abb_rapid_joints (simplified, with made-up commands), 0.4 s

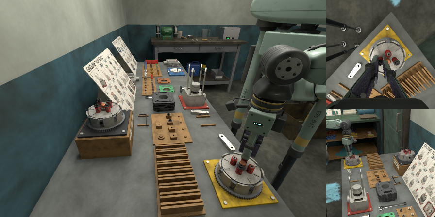R joints -84 111 70 139 -118 -87 -158, 513 41 104, 0 0 -100, 98 18 0, 11. Torso joints 594. Base. Camera 903 116 431, -58 -64 -51, -75 67 1
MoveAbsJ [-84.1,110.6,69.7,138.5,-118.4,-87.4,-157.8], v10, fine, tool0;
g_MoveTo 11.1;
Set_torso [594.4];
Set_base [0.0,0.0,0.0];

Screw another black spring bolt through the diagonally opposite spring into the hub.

g_MoveTo 0.0;
Set_base [-0.1,0.0,0.0];
